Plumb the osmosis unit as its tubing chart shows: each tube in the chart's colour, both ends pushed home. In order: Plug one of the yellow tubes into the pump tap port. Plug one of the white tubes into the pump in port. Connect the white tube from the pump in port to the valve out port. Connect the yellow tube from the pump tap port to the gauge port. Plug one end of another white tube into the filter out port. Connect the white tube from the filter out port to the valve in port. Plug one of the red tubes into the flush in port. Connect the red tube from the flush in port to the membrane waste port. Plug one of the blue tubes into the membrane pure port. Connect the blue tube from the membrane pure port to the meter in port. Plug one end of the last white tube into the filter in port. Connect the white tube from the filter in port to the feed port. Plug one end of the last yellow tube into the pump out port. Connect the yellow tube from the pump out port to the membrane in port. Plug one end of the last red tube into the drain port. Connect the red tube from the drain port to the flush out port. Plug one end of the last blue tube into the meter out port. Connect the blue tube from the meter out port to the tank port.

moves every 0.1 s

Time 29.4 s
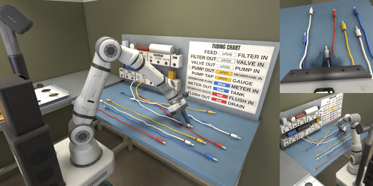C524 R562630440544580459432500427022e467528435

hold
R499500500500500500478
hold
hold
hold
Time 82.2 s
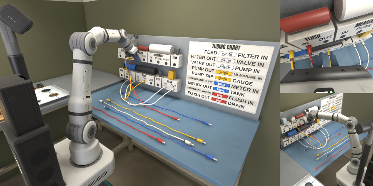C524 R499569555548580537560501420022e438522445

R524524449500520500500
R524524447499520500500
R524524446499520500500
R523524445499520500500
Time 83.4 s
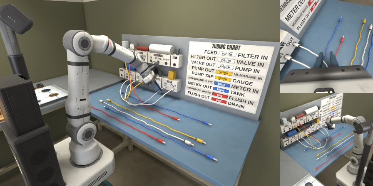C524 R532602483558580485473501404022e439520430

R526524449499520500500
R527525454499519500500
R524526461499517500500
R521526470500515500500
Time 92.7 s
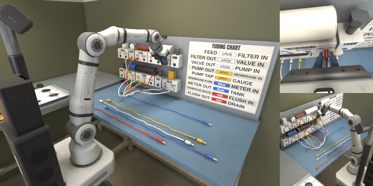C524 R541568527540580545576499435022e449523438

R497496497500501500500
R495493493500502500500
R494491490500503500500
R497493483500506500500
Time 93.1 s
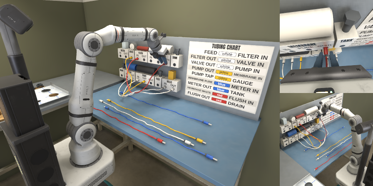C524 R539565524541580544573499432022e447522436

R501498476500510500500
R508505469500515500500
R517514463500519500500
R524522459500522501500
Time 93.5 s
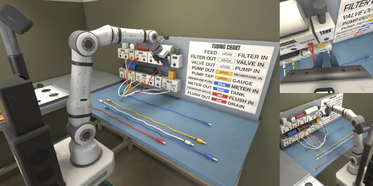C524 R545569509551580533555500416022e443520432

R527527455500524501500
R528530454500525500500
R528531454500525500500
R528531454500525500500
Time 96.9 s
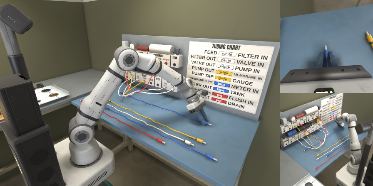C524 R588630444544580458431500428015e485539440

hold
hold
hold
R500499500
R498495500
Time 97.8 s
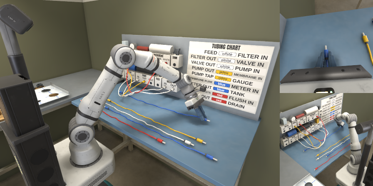C524 R585624446545580460433500426013e481536440

R476479530500494500500
R471480539500493500500
R467481543500492501500
R464478538500493501500
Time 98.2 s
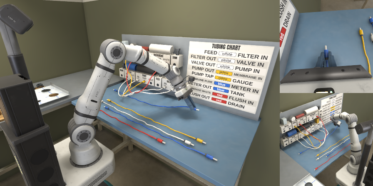C524 R574616459549579464440500420013e469530442

R462475529500494500500
R459470516500495500500
R457465504501497501500
R455461493501498501500
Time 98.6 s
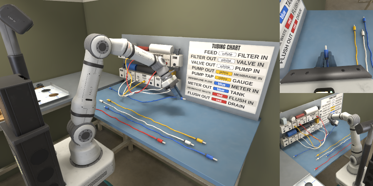C524 R555602469552580468447500415013e453523437

R454459487
R453458485500499500500
R454458484
R454458485499499501500
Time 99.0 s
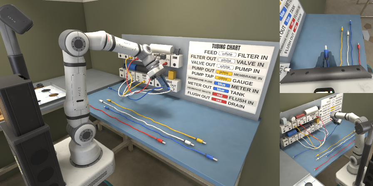C524 R534584463553579470449501414013e433519423

R454458488499498501500
R454459495500497501500
R454461502500495501500
R454463512500492500500
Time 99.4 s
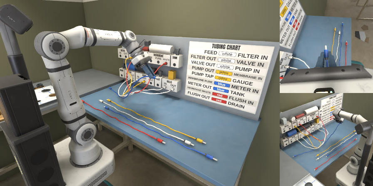C524 R514567461554580473454500411013e419519409

R454465521500490500500
R454466527500488501500
R455467531499487501500
R455467532500487501500
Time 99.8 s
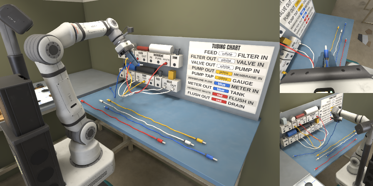C524 R494552471558579482470500405013e419521400

R456469533500487501500
R463473533500486500500
R474480534500485500500
R491490534500483501500
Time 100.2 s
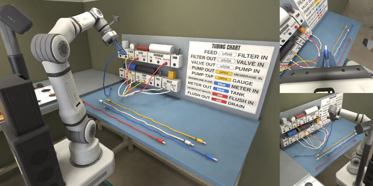C524 R479542483560579493488500401013e425520401

R507500535500482500500
R524512536500480500500
R537520537501479500500
R544524537501478500500
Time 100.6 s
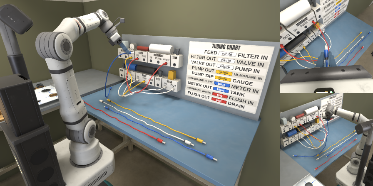C524 R484544498559580509516499401013e425519408

R546525537501477499500
R547526536501478499500
R547526536501478499500
R545525535500479499500
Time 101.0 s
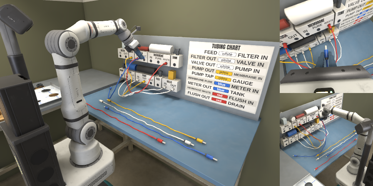C524 R506556517552580531551500414013e429519419

R542524532500481499500
R536522528501483499500
R529519523501486499500
R520514518500490500500
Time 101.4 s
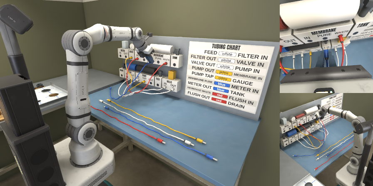C524 R521566529543580543571500430013e438520431

R513510512500494500500
R508505507
R503502503500498500500
R501501501500499500500
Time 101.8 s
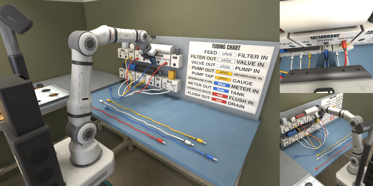C524 R524568533540580545575500434013e442521435

hold
hold
hold
hold
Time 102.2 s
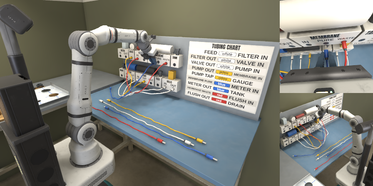C524 R525569533540580545575500434013e442521435

R501499501
R503499501
R504499501
R503498501
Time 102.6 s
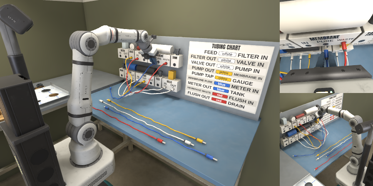C524 R526568533540580545576500434013e443521436

R503499503
R504500504
R504500504
R504499504
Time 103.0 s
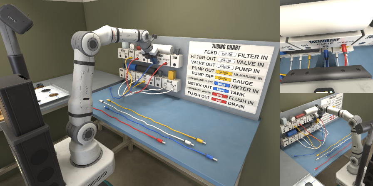C524 R527568535540580545576500435013e444521438

R504500504
R505500505
R505500505
R505500505
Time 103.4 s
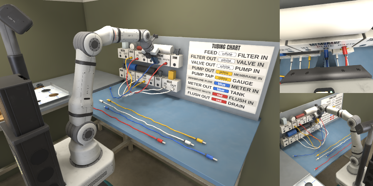C524 R528568536539580545576500435013e445522439

R506500506
R507500507
R507500507
R501500501500500500500
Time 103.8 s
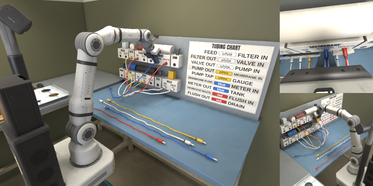C524 R529568537539581545576500435013e447523441

R501500501501500499500
hold
hold
R501500501500500500500
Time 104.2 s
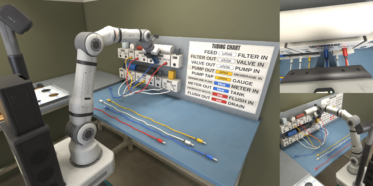C524 R529568537539580545576500435013e446522440

hold
hold
R501500500501500499500
R500500500
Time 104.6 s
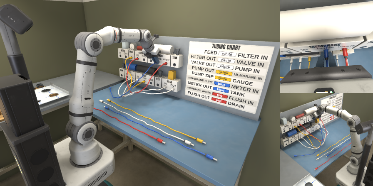C524 R529568537540580545576500435013e446522440

hold
hold
R500500499500500500514
R500500499500500500509
hold
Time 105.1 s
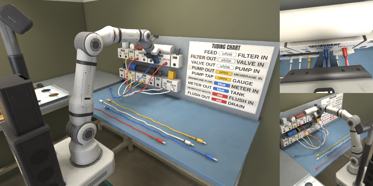C524 R529568537540580545576500435024e446522440

R500499500
hold
hold
R499499500
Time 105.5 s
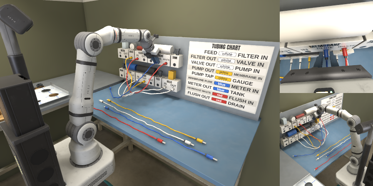C524 R529568537540580545576500435022e446522440

R497497497
R494493495500499500500
R490490493500498500500
R484489493500497500500
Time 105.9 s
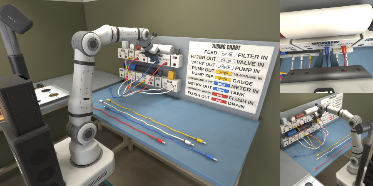C524 R526565535539580546577500436022e444521438

R473490496500496500500
R463493501500494500500
R454498508500491500500
R447502513500489500500
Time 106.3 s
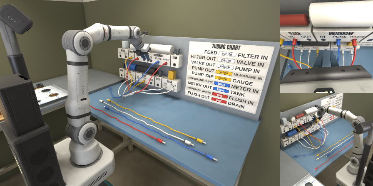C524 R509563536534579550583499445022e437520431

R441504517500489501500
R439506518500488501500
R439507519500488501500
R440509519500488500500
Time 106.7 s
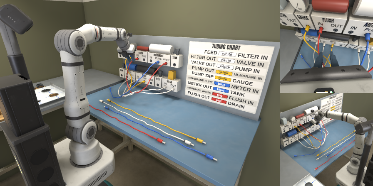C524 R483566544525580555591500460022e432519427

R441513519500488500500
R444519519500488501500
R448526520500487501500
R453533521500487501500
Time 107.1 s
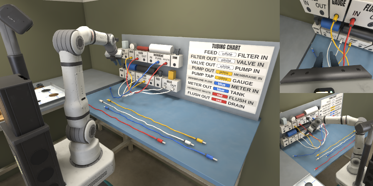C524 R459575552514580559597499477022e430519427

R459540523500488501500
R465545525500488500500
R471549528500488500500
R476551529500488500500
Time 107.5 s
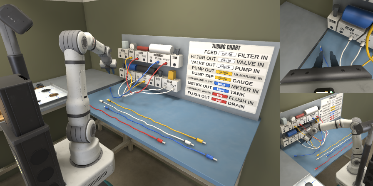C524 R445594563504580560600499494022e431520437

R479552528500488501500
R482550525501489501500
R487545521501491500500
R491538517500493500500
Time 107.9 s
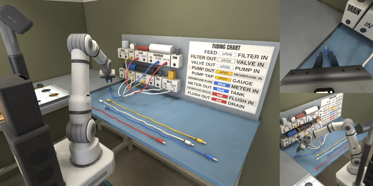C524 R437615573494580560600500510022e432525454

R495528512500494500500
R499519507500496500500
R500511503500498500500
R500505502
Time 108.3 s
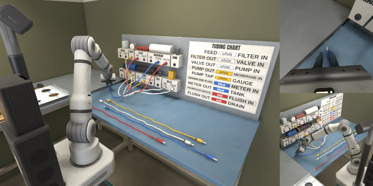C524 R436622575491580559599500515022e433528461

hold
R500500500
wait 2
R501504502500499500500
R503509503
